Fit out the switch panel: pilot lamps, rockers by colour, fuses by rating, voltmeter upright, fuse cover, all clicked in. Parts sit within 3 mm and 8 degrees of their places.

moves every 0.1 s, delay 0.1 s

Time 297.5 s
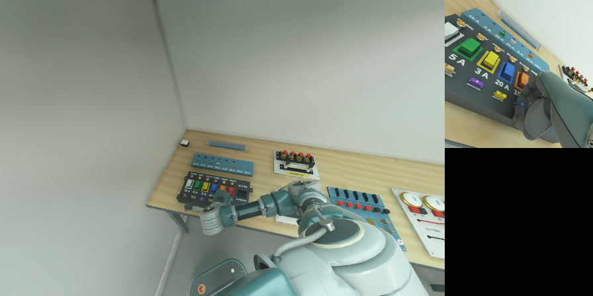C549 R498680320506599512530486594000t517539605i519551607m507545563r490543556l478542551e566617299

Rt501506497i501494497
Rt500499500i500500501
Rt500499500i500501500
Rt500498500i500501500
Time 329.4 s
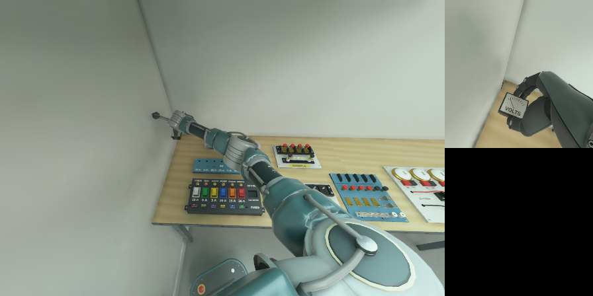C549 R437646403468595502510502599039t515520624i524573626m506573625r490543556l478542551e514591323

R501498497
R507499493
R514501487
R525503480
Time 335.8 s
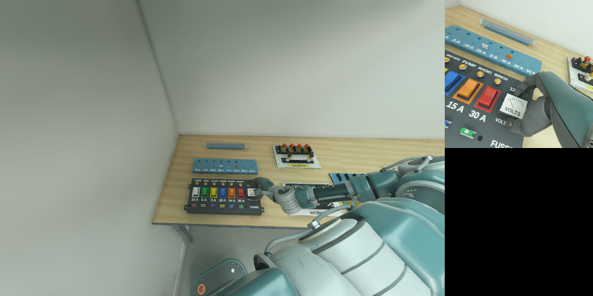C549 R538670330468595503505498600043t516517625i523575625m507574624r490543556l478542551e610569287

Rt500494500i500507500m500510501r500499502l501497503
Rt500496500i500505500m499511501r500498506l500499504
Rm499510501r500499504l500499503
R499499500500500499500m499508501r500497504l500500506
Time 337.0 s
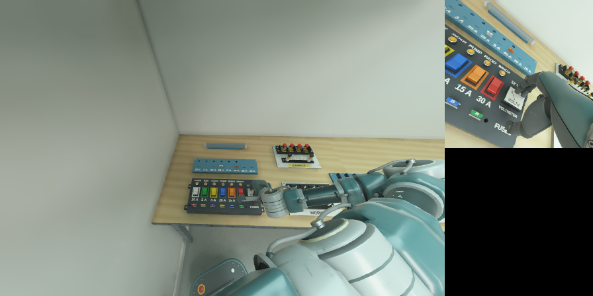C549 R536665322500600502503498600056t515512624i523582626m506582625r490540565l479539559e607575290

R500511499
R500510500
R500514499
R500517499m501501501
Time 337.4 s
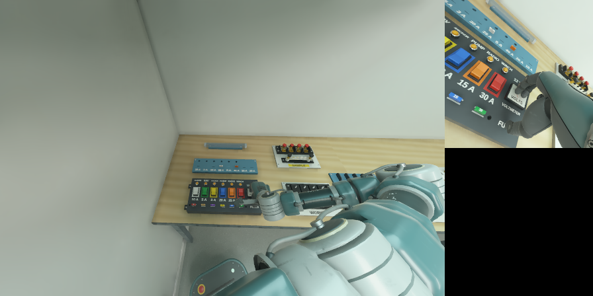C548 R536668323502600504503496600053t515512625i523580625m506580624r490540566l479539559e606580290

R500517499i501503501
R500517498i501504501m501503502
Ri501505501m501504502
Ri501506501m502505502
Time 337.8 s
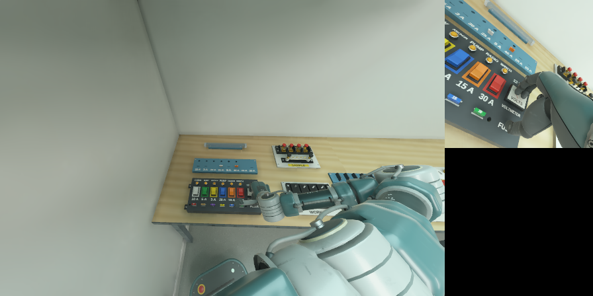C548 R536668324501600506503494600052t515512625i523578624m506579624r490540566l479539559e606581291

R500515497t500503500i501500502m501500502
R500509497t500509500i500497502m501497502
R500503498t500511500i500496501
R499496500t500505500i500495500m500496501
R497491504t500504500i500494500m500495500
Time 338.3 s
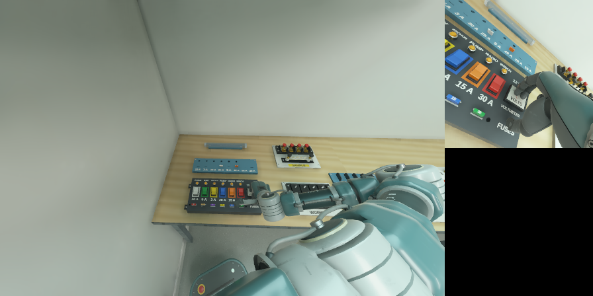C549 R536668324502600505503495600043t515519625i524577626m506577625r490540566l479539559e606579290

R491488519i500496500m500495500
R486490534t500506499m500498499
R483495546500500500500t499501500m500498500
R481498552
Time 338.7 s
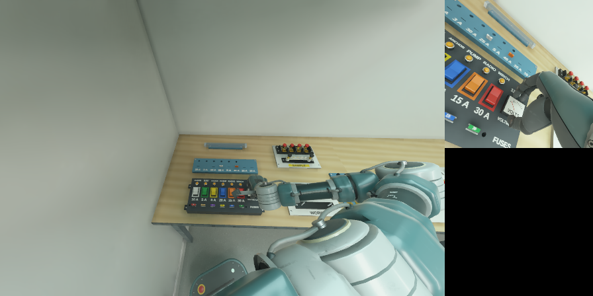C549 R533664330502600501503499600034t516523624i524571625m506572625r490540566l479539559e605580292

R480499555
R480499555t500499500e478518519
R480499554501500500500e476516520
R480498554e473516520
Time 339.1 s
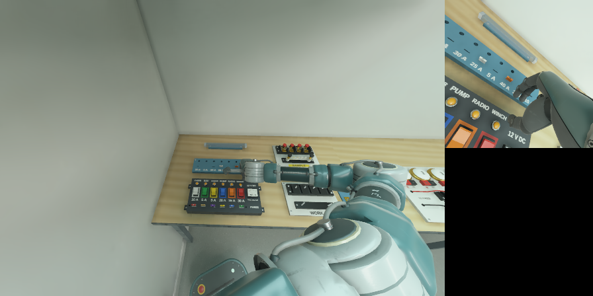C549 R526664353502600500504500600033t515523625i524571625m506571625r490540566l479539559e596588298

R480498554e470516520
R480499554e468514521
R481499553502500499500e465511522
R481498554
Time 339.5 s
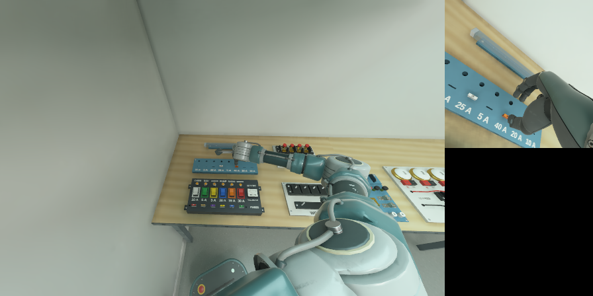C549 R516664379501600500504500600033t515523624i524571625m506571625r490540566l479539559e580596309

R481498554
R481499553
R482502550
R484505545
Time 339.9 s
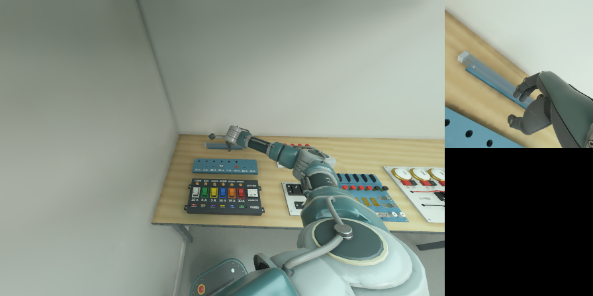C549 R509664401502600500504500600033t515523624i524571625m506571625r490540566l479539559e561598318

R489511531
R495514516
R499510504
R500503500
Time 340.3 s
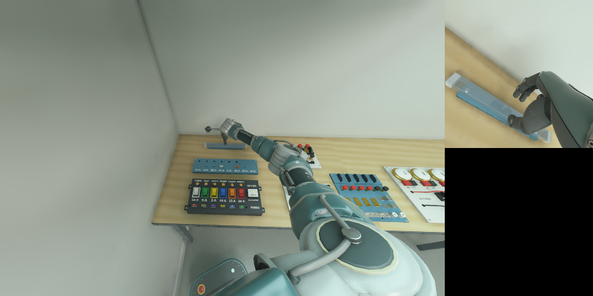C549 R505668412502600500504500600033t515523624i524571625m506571625r490540566l479539559e550598321

hold
R500500498
hold
hold
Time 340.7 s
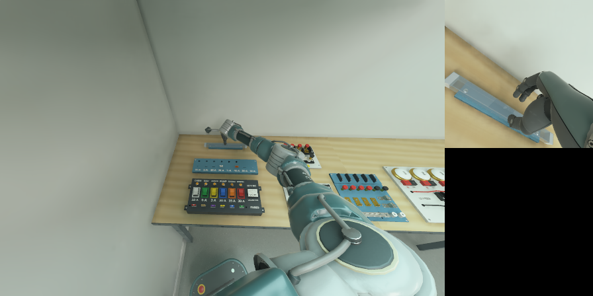C549 R505669413502600501504499600033t515523624i524571625m506571625r490540566l479539559e548599321

R500499498
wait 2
R501503495
R502507493499500501500
R503510493498500501500
R502512496
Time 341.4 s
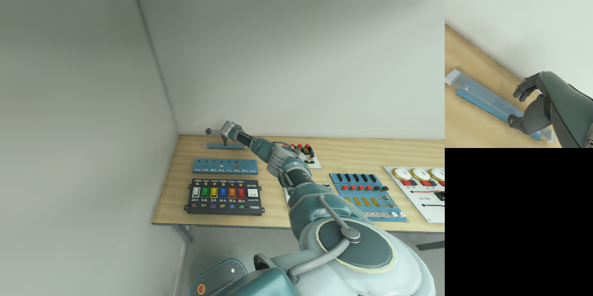C549 R505671412501600500504500600033t515523624i524571625m506571625r490540566l479539559e549599320

R500513497
R499512498
R499507498
hold
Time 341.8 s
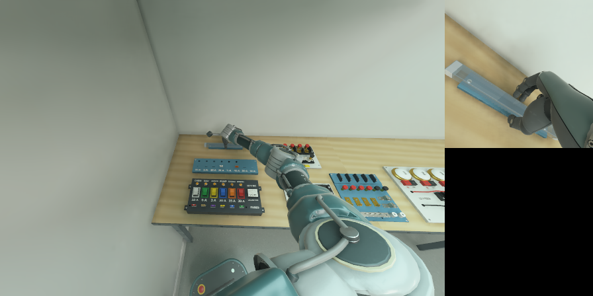C549 R506677411501600499504501600033t515523624i524571625m506571625r490540566l479539559e547601320

hold
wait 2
Rt500503500i500497500m500497500
Rt500505500i500495500m500495500
Rt500505500i500495500m500495500
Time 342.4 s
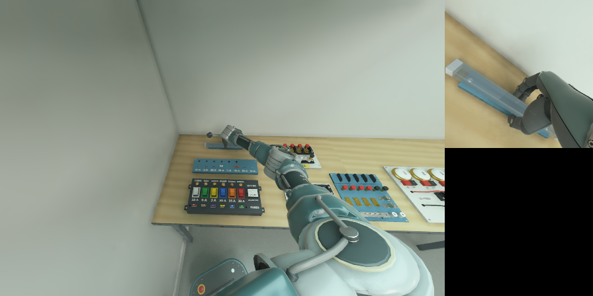C549 R506677411501600499504501600029t515525624i524569625m506568625r490540566l479539559e547601320

Rt500505500i500495500m500495500
Rt500504500i500495500m500495500
Rt500502500i500495500m500495500
Rt500504499i500498499m500498499
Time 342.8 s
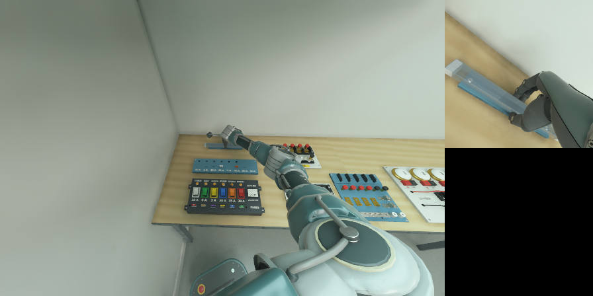C549 R506677411501600499504501600022t515528625i524564626m506564626r490540566l479539559e547601320

Rt501510497i499497498m500497498r500500498l500500498
Rt502516495i499495498m500495497r500500497
Ri499494498l501500497
R500498498t501514496i499492498m499493497r500500497
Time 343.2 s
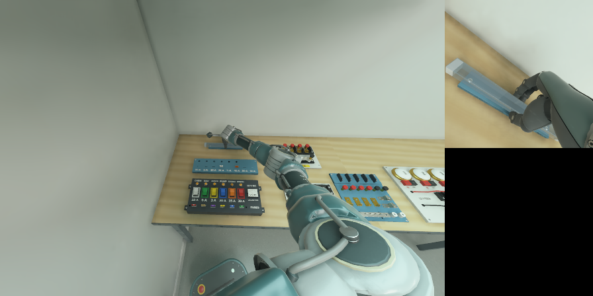C549 R506677411501600499504501600020t515530624i524564625m507564625r490540564l479539558e547601319

R500492498r500500497l501501498
R500485498r500500497l500500498e506493504
R500480498r500500497l500500498
R500477497
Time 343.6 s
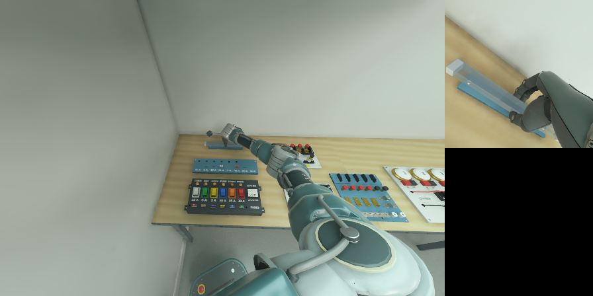C549 R506672411501600499504501600019t515530624i524564625m506564625r491540560l479540555e550599320

R499472492r500501497l500501498
R498468485
R497473471
R496482459r499501499l500501498
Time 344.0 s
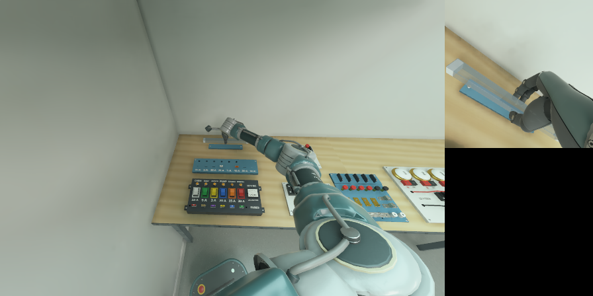C549 R506661407501600500504500600019t515530624i524564625m506564625r491541558l479541553e556597320

R494491449500500500500e529501488
R493497443e527502486
R493501440r500501499e524503485
R493501440500500500500e520504486
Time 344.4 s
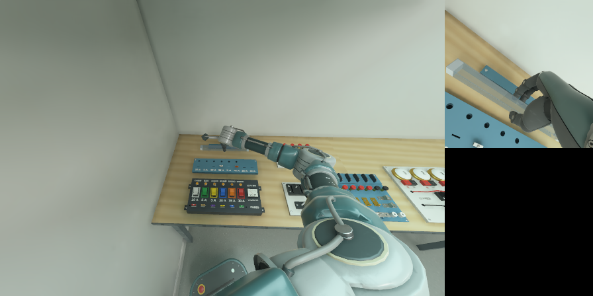C549 R503658386501600501504499600019t515530624i524564625m506564625r490541557l478541551e569597315

R493501441e517504487
R493501441
R493500441
R492500441500500500500
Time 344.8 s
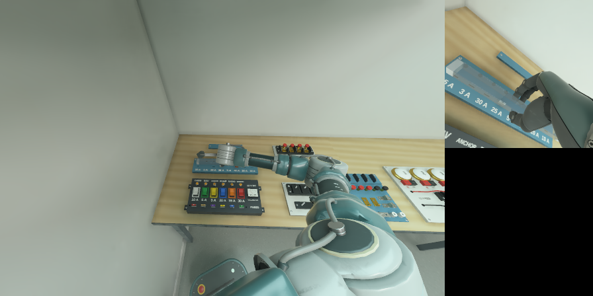C549 R500658359501600501504499600019t515530624i524564625m506564625r490542556l478542551e577600308

R493500441
R493501441e503510490
R493500441e500511491
R492500442500499500500e496514489
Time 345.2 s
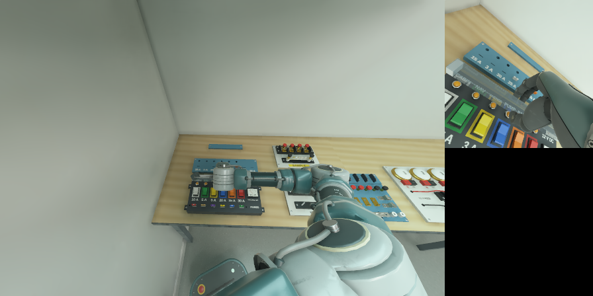C549 R498658338501600502504498600019t515530624i524564625m506564625r490542556l478542551e579603305

R493503446e494517487
R494507452500500499500t500513497r500501500e493517487
R496513467e494513490
R497515481500500500500
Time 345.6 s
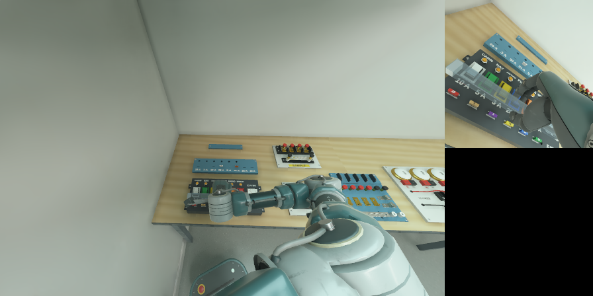C549 R495661316502600503504497600019t514529624i524564625m506564625r490543556l478542551e575612299

R499511492
hold
hold
hold
R499506499499501501500
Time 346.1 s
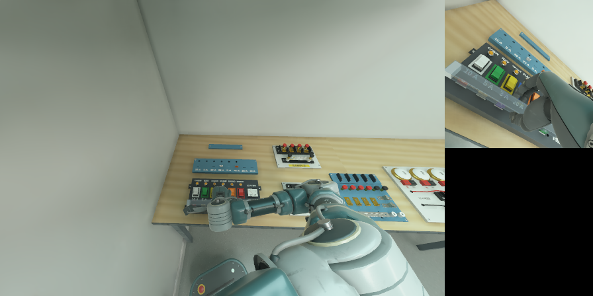C549 R495664314502600503503497600019t514529624i524563625m506564625r490543556l478542551e575613297

R499511499497502502500
R499509499
R500502499
hold
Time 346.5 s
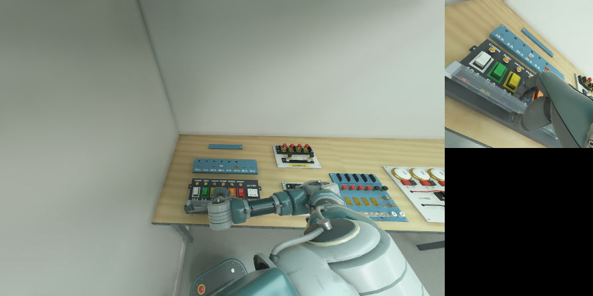C549 R495668314500600500505500600019t514529624i524563625m506564625r490543556l478542551e576613297

hold
R499502499
R499503499t502514496
R500504499
R500504498
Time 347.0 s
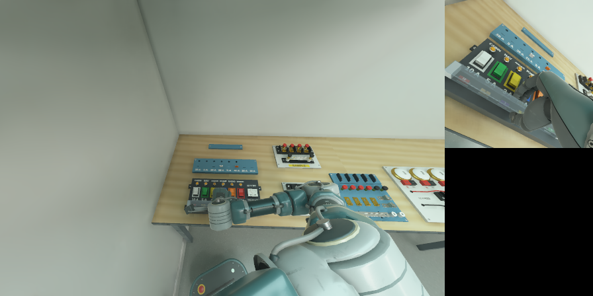C549 R495668314500600500505500600019t514529624i524563625m506564625r490543556l478542551e576614296

R500504498
R499503499
R499502499
hold
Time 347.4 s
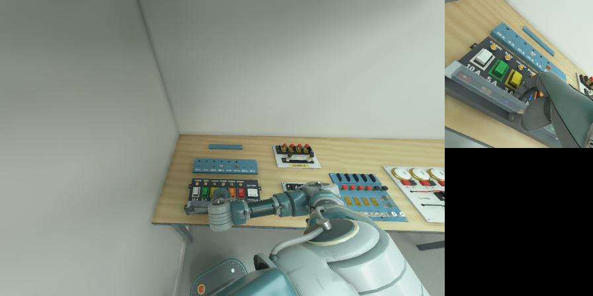C549 R495670314500600500505500600019t514529624i524563625m506564625r490543556l478542551e576614296

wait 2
Rt501507498i499497499m500497499
Rt500499500i500499500m500499500
Ri500501500m500501500
Rt500499500i500502500m500502500
Rt500499500i500503500m500503500
Rt500498500i500503500m500503500
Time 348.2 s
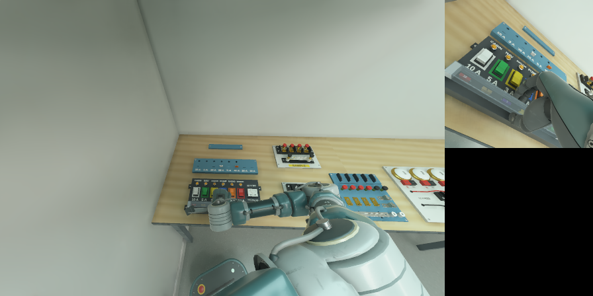C549 R495670314500600500505500600023t514527625i523565625m506566625r490543556l478542551e576614296

Rt501495500i500505500m500505500r500499502l500500502
Rt501496500r500498506l500499503
Rr500499505l501498506
Rr500499503
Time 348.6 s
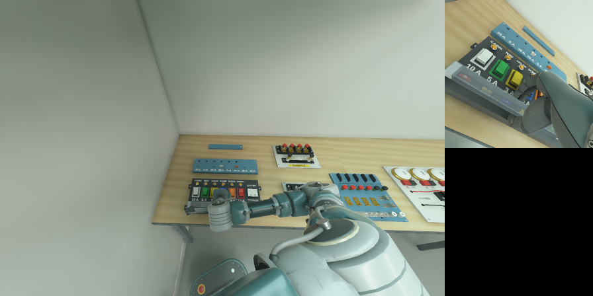C549 R495670314500600500505500600033t515523625i523570625m506571625r490541561l478540554e576614296

R500493499r500500502l500500503
R500481499r500500502l500500502
R500478496500500499500r500500502l500500502
R499486490500499498500r500500502
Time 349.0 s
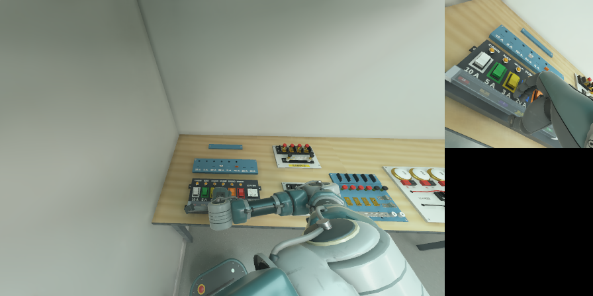C549 R495665314500600500505500600033t515523625i523571625m506571625r490541563l478540558e576613296

R499495486r500500502e497502501
R499499484l500499501e498502499
R500503488r500499501
R499508493r500499501
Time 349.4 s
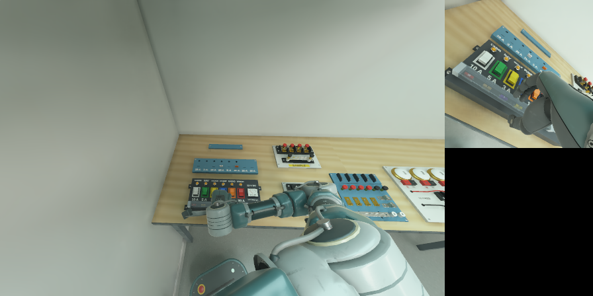C549 R495663309502600500504500600033t515523625i523571625m506571625r490541565l478539559e575614297

R499512497
R500511499
R500512499
R500517499i501502501m501502501
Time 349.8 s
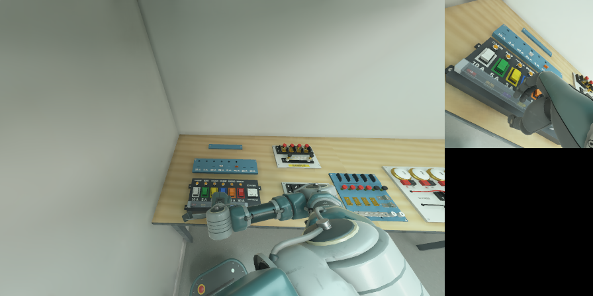C549 R495666309501600502505498600031t515523625i523568624m506569624r490540566l478539560e574615296

R500518498
Ri501505503m501505503
Ri501507503m501506503
R500517497i501508503m501507504
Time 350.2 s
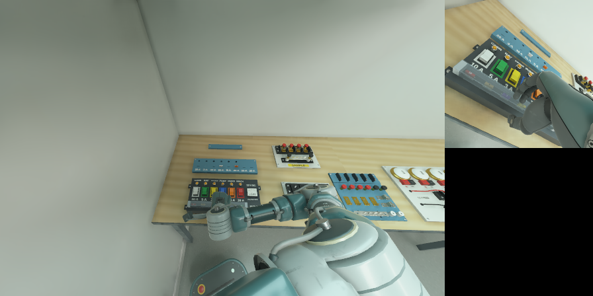C548 R494667310500600504505496600029t515523625i523566624m506567623r490540566l478539560e574615296

Ri501509503m502508504
R500514497t500495500i502515503m502514504
R500508497t500489500i502524502m502523503
R500502498t500486500i501530501m502529502
R500496501i501531499m501528500
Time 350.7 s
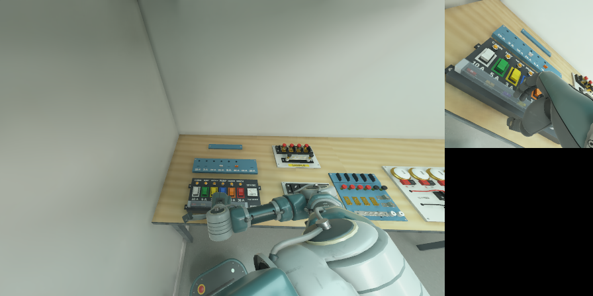C548 R495666309501600502504498600044t515516625i523573625m507576625r490540566l478539560e574616296

R501488503i500523497m501521499
R500479501i500496500m499500500e500493508
R501472500i499487501m499489500e500491510
R503467502i500486501m499487500e502490510
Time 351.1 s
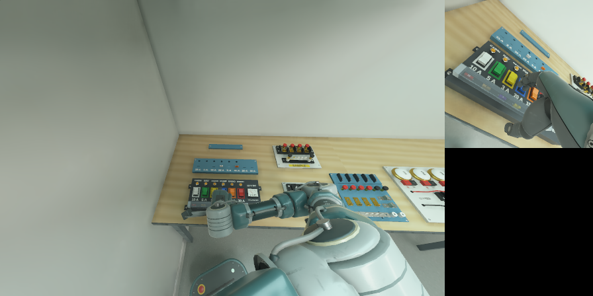C549 R495660309502600500504500600074t515508625i524596625m507597625r490540566l478539560e575614296

R507466507m499492500e506487510
R512468513e512481510
R517476519i500499500
R522488525
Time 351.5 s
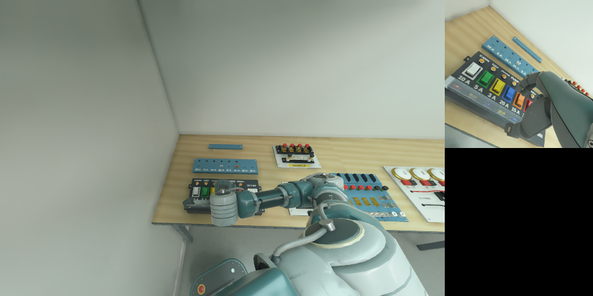C549 R500645314501600500504500600063t515508625i524586625m506586625r490540566l478539560e579606301

R521499524
R517504519
R510505511
hold
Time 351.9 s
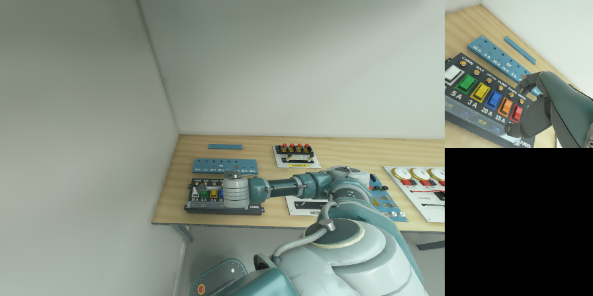C549 R507646322501600499504500600063t515508625i524586625m506586625r490540566l478539560e587599301

hold
hold
hold
hold
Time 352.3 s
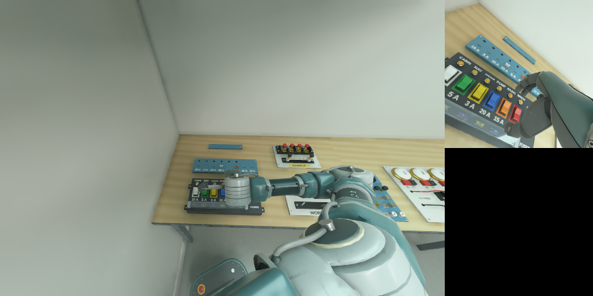C549 R507646323501600500504500600063t515508625i524586625m506586625r490540566l478539560e588598300

hold
hold
hold
hold
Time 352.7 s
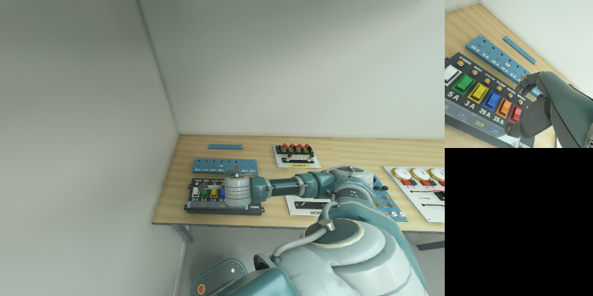C549 R507646323501600500504500600063t515508625i524586625m506586625r490540566l478539560e588598300

done
